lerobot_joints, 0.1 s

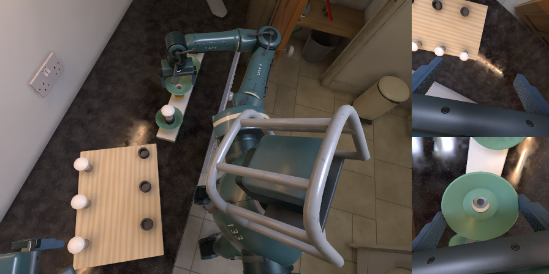R joints 78 120 -74 123 -83 92 -89, 214 -511 136, 0 -2 -100, 100 5 0, 108. L joints 152 5 -135 51 -24 110 -148, 447 101 476, 0 0 -100, 0 100 0, 110. Torso joints 422. Base. Camera 227 49 903, -11 -38 -92, -99 12 7
{"right_j1.pos": 78.0, "right_j2.pos": 120.4, "right_j3.pos": -73.5, "right_j4.pos": 123.1, "right_j5.pos": -82.7, "right_j6.pos": 92.0, "right_j7.pos": -89.1, "right_grip.pos": 98, "left_j1.pos": 152.0, "left_j2.pos": 4.8, "left_j3.pos": -134.6, "left_j4.pos": 50.8, "left_j5.pos": -24.2, "left_j6.pos": 109.9, "left_j7.pos": -148.0, "left_grip.pos": 100, "t1.pos": 422.0, "forward.pos": 0.0, "left.pos": 0.0, "turn_left.pos": 0.0}

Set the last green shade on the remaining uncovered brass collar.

{"right_j1.pos": 77.6, "right_j2.pos": 120.5, "right_j3.pos": -74.8, "right_j4.pos": 123.3, "right_j5.pos": -83.5, "right_j6.pos": 90.4, "right_j7.pos": -89.3, "right_grip.pos": 95, "left_j1.pos": 152.0, "left_j2.pos": 4.8, "left_j3.pos": -134.6, "left_j4.pos": 50.8, "left_j5.pos": -24.3, "left_j6.pos": 109.9, "left_j7.pos": -148.0, "left_grip.pos": 100, "t1.pos": 422.1, "forward.pos": -0.2, "left.pos": 0.1, "turn_left.pos": 0.0}
